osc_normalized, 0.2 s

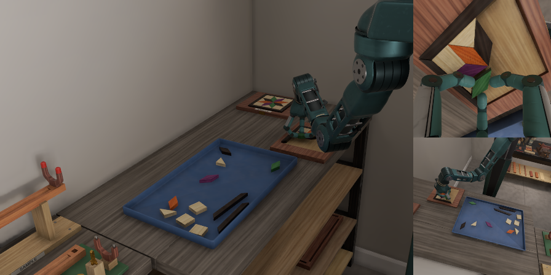R 434 -378 29, -1 1 -100, -39 92 2, 30, tips 0 -24 136, 20 12 136, -20 12 136. Base. Camera -191 1090 791, 53 -73 -43, -82 -57 -5

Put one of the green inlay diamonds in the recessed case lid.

[0.001, 0.000, -0.026, 0.000, 0.000, 0.000, 0.64, 0.000, 0.000, 0.000, 0.000, 0.000, 0.000, 0.000, 0.000, 0.000, 0.000, 0.000, 0.000]
